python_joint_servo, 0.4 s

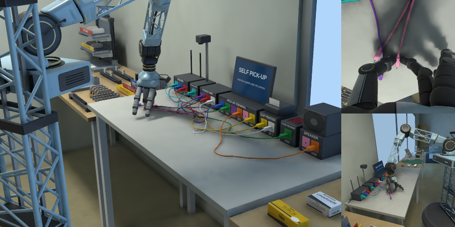R joints 26 66 40 101 -63 38 -148, 710 52 24, -1 6 -100, -95 -30 -1, 7, tips 0 -16 175, 30 113 167, 0 14 178, -30 114 165. Torso joints 634. Base. Camera -932 -1194 705, 78 53 -33, 55 -83 -4
arm.servo_j([0.462, 1.160, 0.697, 1.768, -1.091, 0.657, -2.587])
arm.gripper.move(0.007)
arm.move_thumb(0.000, -0.016, 0.175)
arm.move_index(0.030, 0.113, 0.167)
arm.move_middle(0.000, 0.014, 0.178)
arm.move_ring(-0.030, 0.114, 0.165)
torso.move(0.634)
base.move(0.000, 0.000, 0.000)

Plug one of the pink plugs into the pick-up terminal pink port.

arm.servo_j([0.482, 1.121, 0.728, 1.785, -1.057, 0.688, -2.607])
arm.gripper.move(0.000)
arm.move_thumb(0.000, 0.000, 0.168)
arm.move_index(0.030, 0.108, 0.170)
arm.move_middle(0.000, -0.011, 0.166)
arm.move_ring(-0.030, 0.101, 0.173)
